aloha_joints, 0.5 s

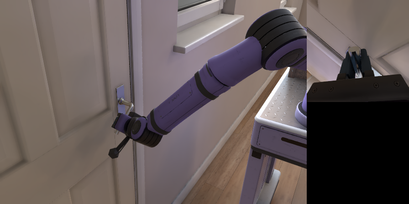R joints 16 63 -35 91 -69 40 5, 681 -657 968, -35 -86 -36, 58 -50 64, 16. Camera 1298 -105 1506, -73 -49 -48, -56 83 0
[0.286, 1.107, -0.608, 1.593, -1.211, 0.698, 0.089, 0.17]

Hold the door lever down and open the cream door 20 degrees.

[0.230, 1.070, -0.567, 1.641, -1.112, 0.796, 0.084, 0.00]
